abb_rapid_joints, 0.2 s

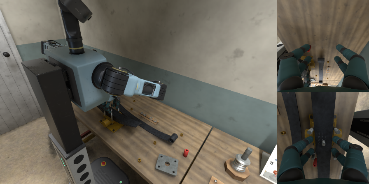R joints 63 15 -99 128 -121 94 113, 213 9 134, 0 0 -100, -100 -1 0, 47, tips 19 -31 131, 19 32 131, -19 31 131, -19 -32 131. L joints 99 91 -113 123 -86 71 30, 359 323 189, 0 -23 -97, 100 0 -1, 65, tips 18 41 131, 19 -41 131, -19 -40 131, -19 40 131. Torso joints 791. Base. Camera -245 -627 740, 64 56 -52, 66 -75 2
T_ROB_R: MoveAbsJ [62.5,15.5,-99.0,127.5,-120.9,93.5,112.8], vmax, fine, tool0;
T_ROB_R: g_MoveTo 46.9;
T_ROB_R: Set_thumb [18.6,-31.3,130.9];
T_ROB_R: Set_index [18.6,31.8,131.0];
T_ROB_R: Set_middle [-18.6,31.3,130.8];
T_ROB_R: Set_ring [-18.6,-32.4,130.9];
T_ROB_L: MoveAbsJ [98.8,90.9,-113.1,123.1,-86.1,71.2,30.1], vmax, fine, tool0;
T_ROB_L: g_MoveTo 65.5;
T_ROB_L: Set_thumb [18.4,41.1,131.1];
T_ROB_L: Set_index [18.6,-40.6,131.0];
T_ROB_L: Set_middle [-18.6,-40.4,130.9];
T_ROB_L: Set_ring [-18.6,40.4,131.3];
Set_torso [790.7];
Set_base [0.0,0.0,0.0];

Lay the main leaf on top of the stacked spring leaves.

T_ROB_R: MoveAbsJ [65.2,22.5,-93.8,133.9,-117.5,92.8,110.2], vmax, fine, tool0;
T_ROB_R: g_MoveTo 66.3;
T_ROB_R: Set_thumb [18.7,-40.7,131.1];
T_ROB_R: Set_index [18.6,41.8,131.0];
T_ROB_R: Set_middle [-18.6,41.8,130.8];
T_ROB_R: Set_ring [-18.6,-41.7,130.9];
T_ROB_L: MoveAbsJ [93.4,84.0,-115.6,125.6,-86.4,58.8,36.7], vmax, fine, tool0;
T_ROB_L: Set_thumb [18.4,41.3,131.1];
T_ROB_L: Set_index [18.6,-41.0,131.0];
T_ROB_L: Set_middle [-18.6,-40.6,130.8];
T_ROB_L: Set_ring [-18.6,40.8,131.3];
Set_base [-0.2,-0.1,0.0];
